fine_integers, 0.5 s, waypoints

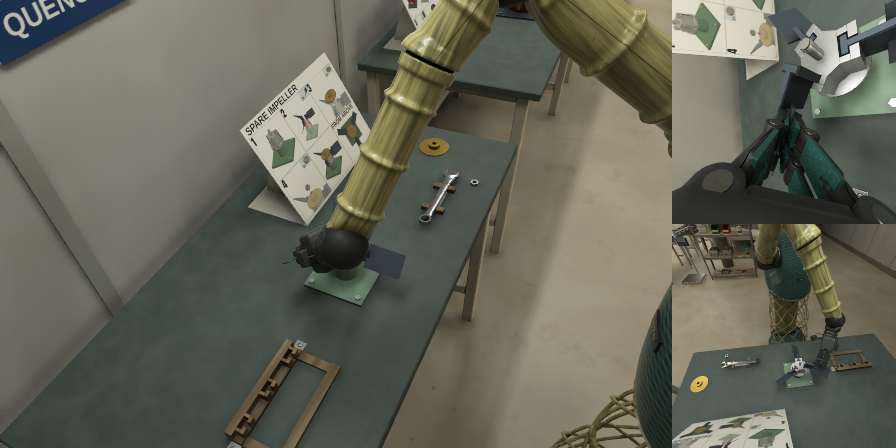R 813 -107 147, 57 -43 -71, -56 42 -71, 3. Camera 427 544 949, 31 -65 -69, -93 -35 -8
81326,-10749,14684,-11713,23467,-9763,263

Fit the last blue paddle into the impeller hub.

81288,-10788,13488,-11723,23457,-9799,0
